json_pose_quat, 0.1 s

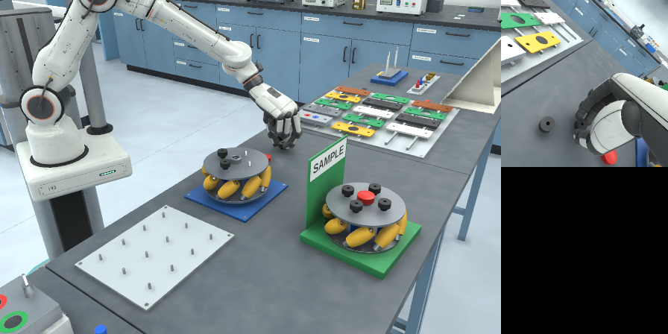R 395 609 21, 3 1 -100, 86 50 3, 18, tips 22 48 176, 34 88 178, 9 86 178, -14 57 89, -30 57 80. Camera 1399 -117 616, -75 45 -48, 53 85 -2
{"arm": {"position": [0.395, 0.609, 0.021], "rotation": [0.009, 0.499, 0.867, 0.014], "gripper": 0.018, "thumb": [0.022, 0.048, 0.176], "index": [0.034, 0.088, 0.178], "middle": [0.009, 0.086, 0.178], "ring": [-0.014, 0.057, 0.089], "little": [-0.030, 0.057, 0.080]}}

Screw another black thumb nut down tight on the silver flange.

{"arm": {"position": [0.401, 0.599, 0.046], "rotation": [0.009, 0.491, 0.871, 0.009], "gripper": 0.003, "thumb": [0.022, 0.061, 0.173], "index": [0.033, 0.081, 0.176], "middle": [0.009, 0.079, 0.175], "ring": [-0.014, 0.057, 0.085], "little": [-0.029, 0.058, 0.077]}}
